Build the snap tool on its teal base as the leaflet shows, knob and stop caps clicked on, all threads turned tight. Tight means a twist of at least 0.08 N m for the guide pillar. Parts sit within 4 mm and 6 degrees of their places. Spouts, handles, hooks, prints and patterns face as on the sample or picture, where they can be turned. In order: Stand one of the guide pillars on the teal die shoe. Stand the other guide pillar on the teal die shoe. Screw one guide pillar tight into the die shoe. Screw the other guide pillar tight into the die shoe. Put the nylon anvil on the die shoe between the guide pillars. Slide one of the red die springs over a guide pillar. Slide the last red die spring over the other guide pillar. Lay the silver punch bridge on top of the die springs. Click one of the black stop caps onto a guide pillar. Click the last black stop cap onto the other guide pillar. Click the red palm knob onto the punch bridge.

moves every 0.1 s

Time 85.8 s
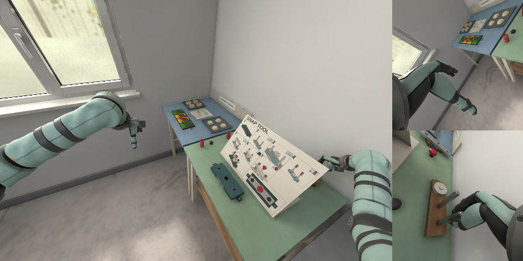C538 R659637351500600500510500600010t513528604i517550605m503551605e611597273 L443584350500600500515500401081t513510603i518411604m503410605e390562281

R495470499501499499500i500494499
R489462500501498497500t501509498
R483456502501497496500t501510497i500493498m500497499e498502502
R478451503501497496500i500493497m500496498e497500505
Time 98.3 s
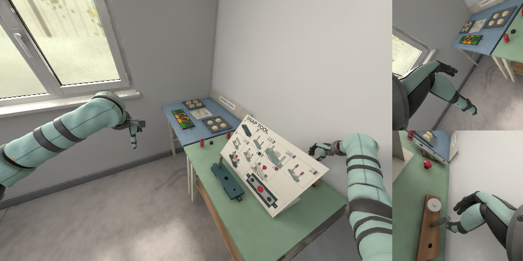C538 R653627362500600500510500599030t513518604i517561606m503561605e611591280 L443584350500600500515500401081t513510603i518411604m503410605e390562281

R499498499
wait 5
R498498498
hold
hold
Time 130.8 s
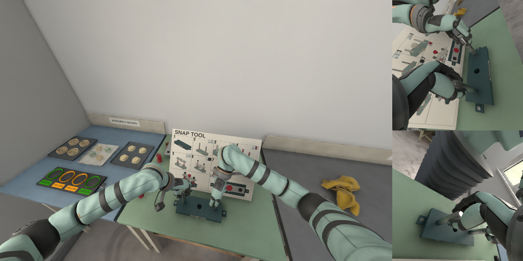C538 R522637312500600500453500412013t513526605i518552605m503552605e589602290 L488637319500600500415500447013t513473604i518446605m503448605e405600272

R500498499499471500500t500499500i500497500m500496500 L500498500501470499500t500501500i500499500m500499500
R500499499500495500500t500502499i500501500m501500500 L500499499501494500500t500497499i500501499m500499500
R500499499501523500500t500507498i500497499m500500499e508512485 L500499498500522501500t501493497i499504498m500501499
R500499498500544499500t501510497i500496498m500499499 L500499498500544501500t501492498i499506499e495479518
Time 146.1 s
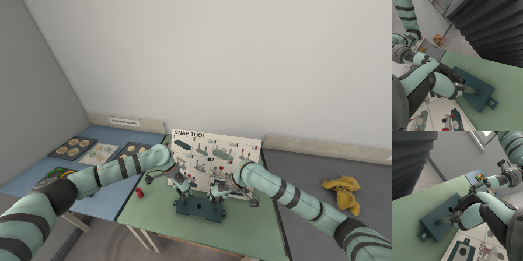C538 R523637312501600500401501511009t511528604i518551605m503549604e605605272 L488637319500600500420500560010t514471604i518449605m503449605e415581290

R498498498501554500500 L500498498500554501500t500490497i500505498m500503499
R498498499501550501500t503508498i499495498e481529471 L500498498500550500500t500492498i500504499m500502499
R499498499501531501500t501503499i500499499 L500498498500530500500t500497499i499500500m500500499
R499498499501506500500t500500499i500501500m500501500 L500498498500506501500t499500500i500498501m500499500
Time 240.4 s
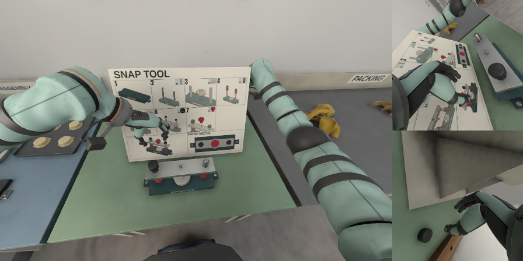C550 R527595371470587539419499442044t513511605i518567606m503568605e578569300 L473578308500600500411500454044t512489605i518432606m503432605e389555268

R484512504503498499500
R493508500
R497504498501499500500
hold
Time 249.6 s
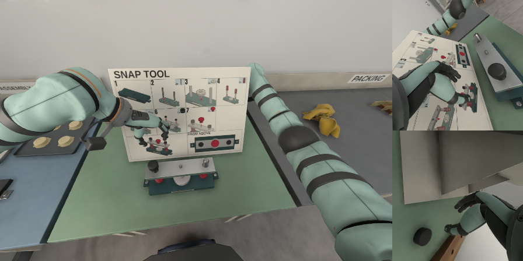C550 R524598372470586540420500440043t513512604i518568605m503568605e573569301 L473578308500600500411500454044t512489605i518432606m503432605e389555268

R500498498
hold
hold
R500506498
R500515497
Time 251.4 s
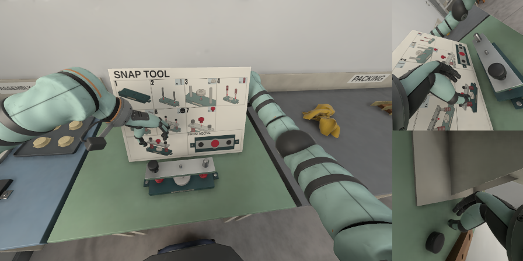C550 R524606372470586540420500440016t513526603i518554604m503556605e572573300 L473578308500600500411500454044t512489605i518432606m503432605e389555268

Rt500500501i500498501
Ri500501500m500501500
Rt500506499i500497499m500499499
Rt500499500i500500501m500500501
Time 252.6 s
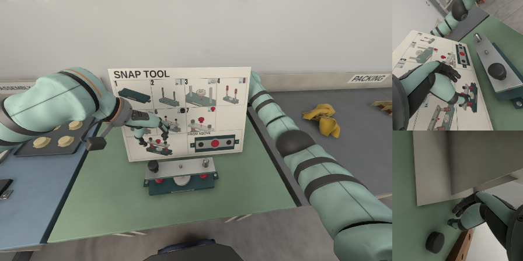C550 R524606372470586540420500440018t513524605i518555605m503555606e572573300 L473578308500600500411500454044t512489605i518432606m503432605e389555268

Rt500487500i500514500m500513500
Ri500509500
Ri500504500
hold
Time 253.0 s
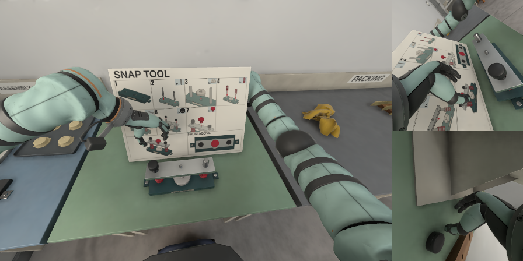C550 R524606372470586540420500440044t513511605i518568605m503568606e572573300 L473578308500600500411500454044t512489605i518432606m503432605e389555268

hold
R501497499
R501490499
R500483498
R500481498
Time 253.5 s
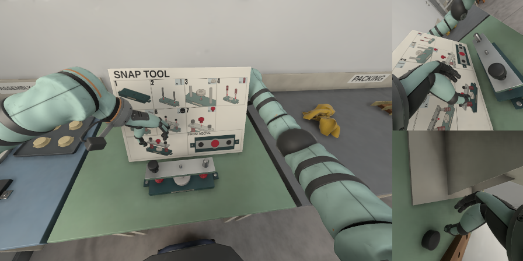C550 R524602372470586540420500440044t513511605i518568605m503568606e573571300 L473578308500600500411500454044t512489605i518432606m503432605e389555267

R500484498
R500490498
hold
hold
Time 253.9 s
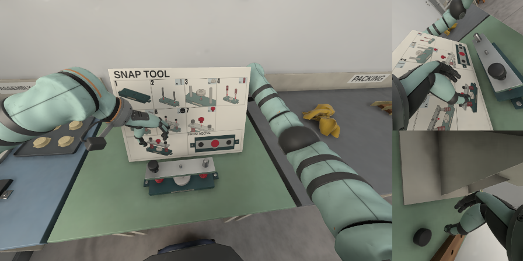C550 R524598372470587540420500440044t513511605i518568605m503568606e573570301 L473578308500600500411500454044t512489605i518432606m503432605e389555268

hold
R505493499499503499500
R512488501497506498500
R522489505496510498500
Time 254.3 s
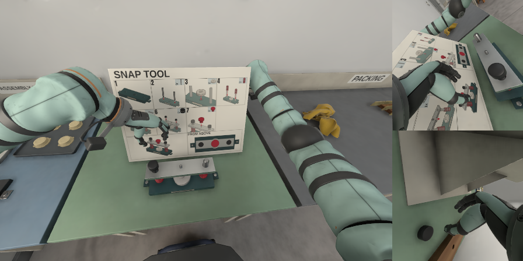C550 R528596373474588539416500446044t513511605i518568605m503568606e575568301 L473578308500600500411500454044t512489605i518432606m503432605e389555268

R529493507495513497500
R523496506494514496500
R511498503493515496500
R502497503493516497500
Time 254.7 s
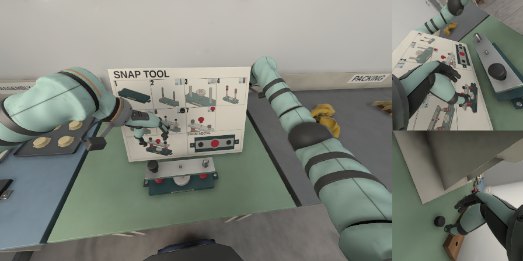C550 R537595376487593535406500466044t513511605i518568605m503568606e578566301 L473578308500600500411500454044t512489605i518432606m503432605e389555267

R497495504493515498500
R498496504493514498500
R501499504494512498500
R502505502496509499500
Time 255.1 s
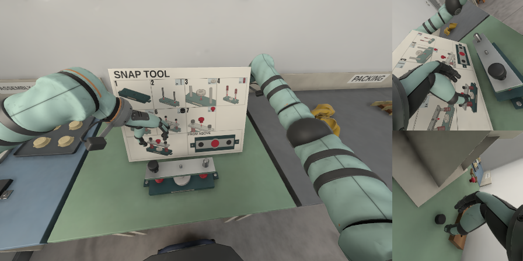C550 R537595378496596527401500485044t513511605i518568605m503568606e576563302 L473578308500600500411500454044t512489605i518432606m503432605e389555268

R501507500498506500500
R501506499
R500503498
hold
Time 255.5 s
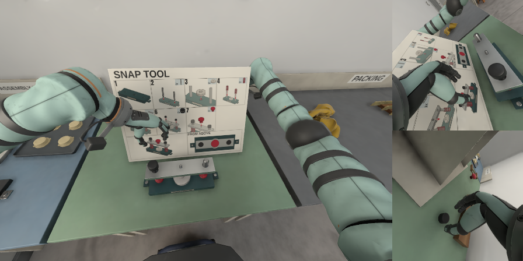C550 R537598378497597525401500489044t513511605i518568605m503568606e576564302 L473578308500600500411500454044t512489605i518432606m503432605e389555267

R500499498
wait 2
R500507498
R500515497
R500515497
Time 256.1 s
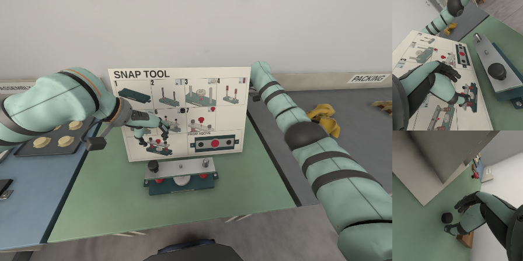C550 R537602378497597525401500489044t513511605i518568605m503568606e576566301 L473578308500600500411500454044t512489605i518432606m503432605e389555268

R499511498
R500506498
hold
R500498498
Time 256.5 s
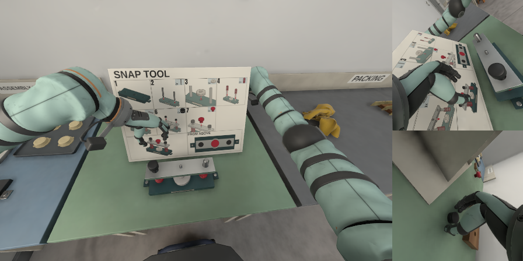C550 R537606378497597525401500489044t513511605i518568605m503568606e575568301 L473578308500600500411500454044t512489605i518432606m503432605e389555268

Rt500504500i500497500m500497500
Rt500510500i500492500m500491500
Rt500513500i500488500m500487500
Rt500512500i500488500m500488500
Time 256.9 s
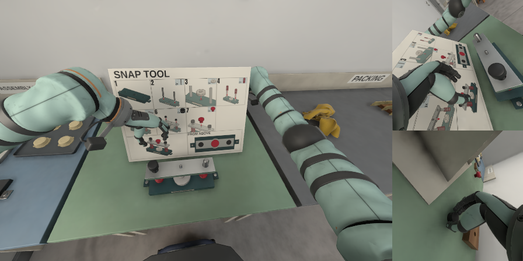C550 R537606378497597526401500489024t513521605i518558605m503558606e575568301 L473578308500600500411500454044t512489605i518432606m503432605e389555267

Rt500502499i500498499m500498499
Rt500506498i500497499m500498498
Rt501511497i500495499m500497498
Rt501511497i500494499
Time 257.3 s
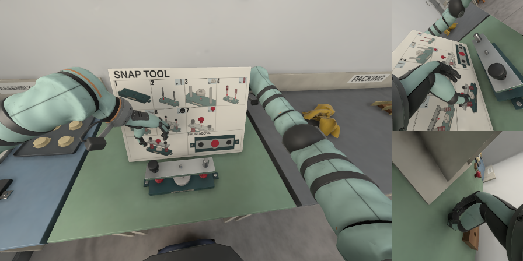C550 R537606378497597526401500489020t513524604i518556605m503557605e575568301 L473578308500600500411500454044t512489605i518432606m503432605e389555267

Ri500494499m500495499
Rt500510497i499493498
Rt500508498i499494498
Rt500506499i499496499m501496499
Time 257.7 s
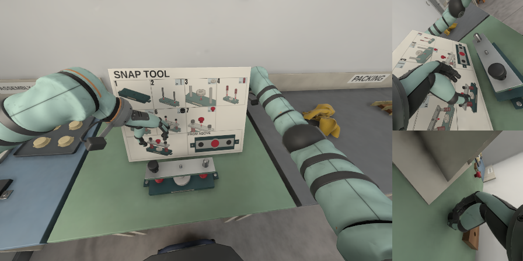C550 R537606378497597526401500489019t513524604i518555605m503556605e575568301 L473578308500600500411500454044t512489605i518432606m503432605e389555268

hold
R501497498
R504490495500499500500t500508498
R508483489501498501500
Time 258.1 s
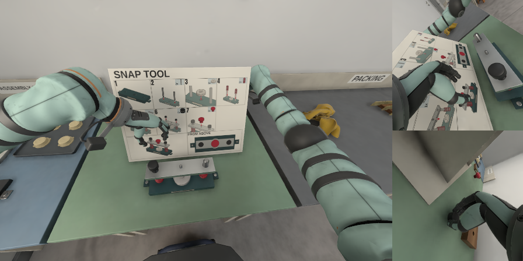C550 R538603377497597526401500488020t513523604i517555605m504556605e577568301 L473578308500600500411500454044t512489605i518432606m503432605e389555267

R518481478501497502500e530504490
R528483468501496502500t500509498i500495499e542506482
R532485461500495502500t500510497e545507477
R533486457500494502500t500511497i500494498m500495498
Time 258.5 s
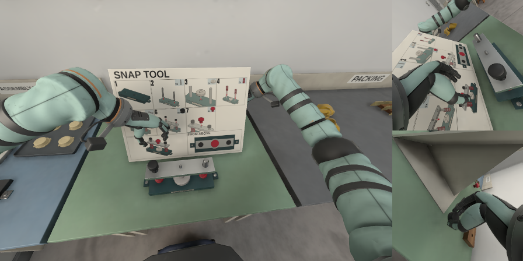C550 R550596363493596527402498481019t513524604i518555605m504557605e594570293 L473578308500600500411500454044t512489605i518432606m503432605e389555268

R531487456500494502500
R527486455500495502500
R522486452500495501500
R516486450499495501500
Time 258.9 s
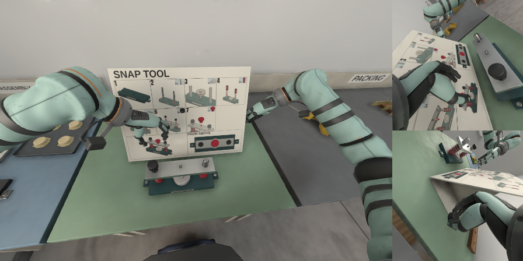C550 R560591343489595528403497474019t513524604i518555605m503556605e613570277 L473578308500600500411500454044t512489605i518432606m503432605e388555268

R505486449499496501500
R493485449499497500500
R481484452499497499500
R472484456499498498500
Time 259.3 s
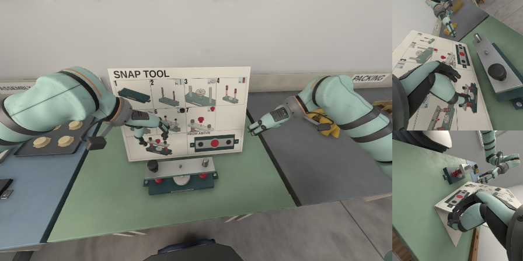C550 R556584322489595528405498470019t513524604i518555605m503556605e623565265 L473578308500600500411500454044t512489605i518432606m503432605e388555268

R465485461499498498500e500494503
R461484465
R459483468498499500500
R457482470498498500500
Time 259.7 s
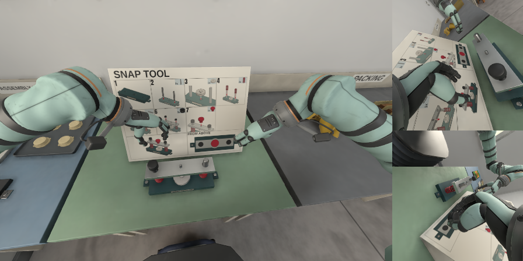C550 R539578307491596526405500468019t513524604i518555605m503556605e622561269 L473578308500600500411500454044t512489605i518432606m503432605e389555268

R455482472499498500500
R454483473499498500500
R455484474499498500500e466497537
R457487477499498501500
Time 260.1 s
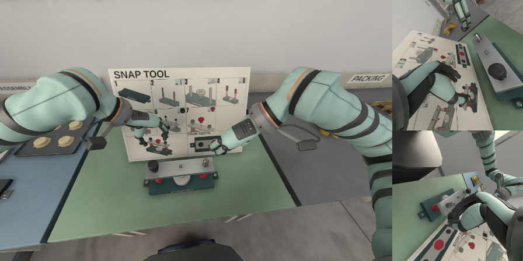C550 R519572296492596525406501466019t513524604i518555605m503556605e611558284 L473579308500600500411500454044t512489605i518432606m503432605e389555268

R465494482499498501500
R476501487499498501500
R488503493
R496503498500499501500t500507498i500497499m500497499
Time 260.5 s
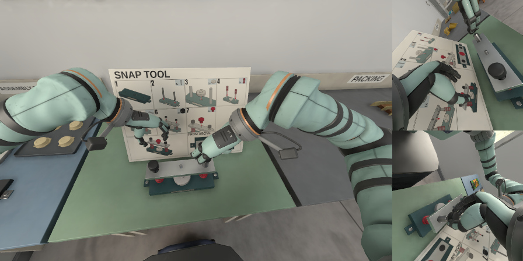C550 R511573292491597524407500464019t513524604i518555605m503556605e602558291 L473579308500600500411500454044t512489605i518432606m503432605e389555268

R500502499
R500502499
hold
hold
hold
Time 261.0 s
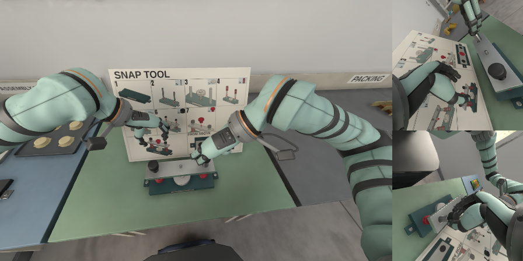C550 R510574292490597524407500463020t513524604i518555605m503557605e602559291 L473579308500600500411500454044t512489605i518432606m503432605e389555268

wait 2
R500499499500500499500
R500500499501500497500
R500500499501500497500
R500499498501500498500
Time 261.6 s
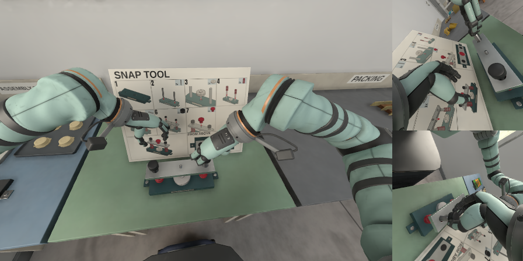C550 R511575292493597525407503463020t513524604i518555605m503557605e601558292 L473579308500600500411500454044t512489605i518432606m503432605e389555268

R500500498
R500502499500500499500
R500503499
R500503499
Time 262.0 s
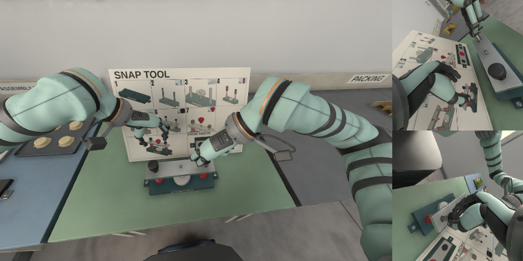C550 R511576292495597525407505463020t513524604i518555605m503557605e601558292 L473579308500600500411500454044t512489605i518432606m503432605e389555268

R500504499
R500503499
R500501499
hold
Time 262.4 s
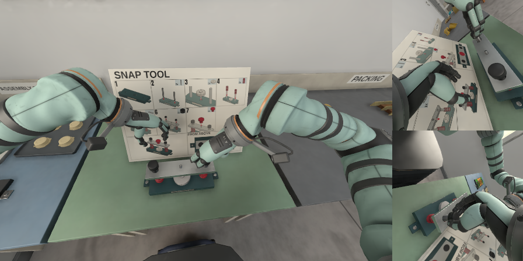C550 R511578292495597525407505463020t513524604i518555605m503557605e601559292 L473579308500600500411500454044t512489605i518432606m503432605e389555268

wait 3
R500499499
hold
hold
Rt500505499m501497499
Rt500502500i500499500m500499500
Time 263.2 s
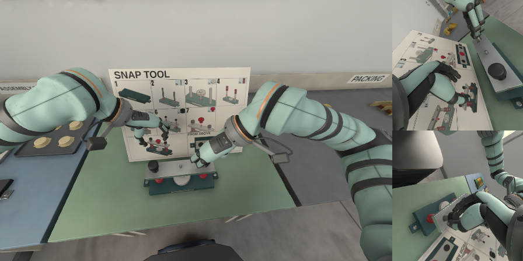C550 R511578292495597525407505463020t513523604i518555605m503557605e601559292 L473579308500600500411500454044t512489605i518432606m503432605e389555268

Rt500499500i500501500m500501500
Rt500499500i500502500m500502500
Rt500498500i500502500m500502500
Ri500502500m500502500
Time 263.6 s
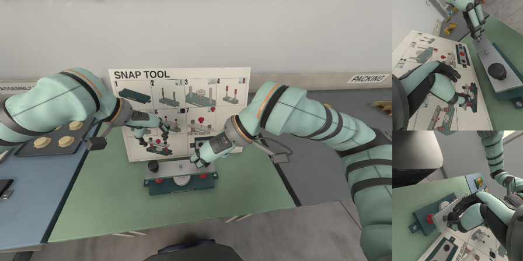C550 R511578292495597525407505463024t513521604i518557605m503559605e601559292 L473579308500600500411500454044t512489605i518432606m503432605e389555268

hold
Rt500498500
R500498499i500501500m500501500
R500493499i500502501
R500488499498500500500t500503500i499499501m500497500
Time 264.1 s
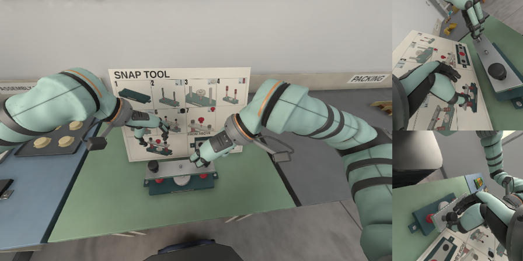C550 R511576292495597525407504463028t513519604i518560605m503560605e601559292 L473579308500600500411500454044t512489605i518432606m503432605e389555268

R499490500494500499500t500509500i499493500m500491500
R499494502490500498500t500503500i500497500m500498500
R499496502487500497500t500506499i500496499m500498499
R499497502487500497500t500502500i500496500m500495500
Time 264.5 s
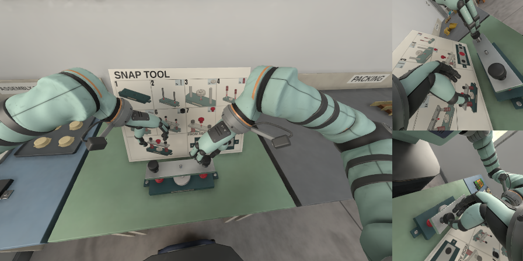C550 R510574292498600508407501463016t513526604i518554605m503555605e599556294 L473579308500600500411500454044t512489605i518432606m503432605e389555268

R499498501490500498500t500503500i500495500m500495500
R500498500494500499500t500502500i500496500m500495500
R500498499497500499500t500501500i500499500m500499500
Rt500506499i500496499m500498499
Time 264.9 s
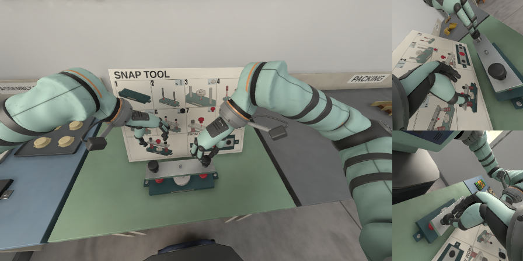C550 R510574292500600500407500462010t513528604i518550605m503550605e598556295 L473579308500600500411500454044t512489605i518432606m503432605e389555268

Rt500501500i500501500m500499500
Rt500503499i500497499m500498499
Rt500500501i500499501m500499501
Rt500502501i500497501m500496501
Rt500502501i500496501m500496501
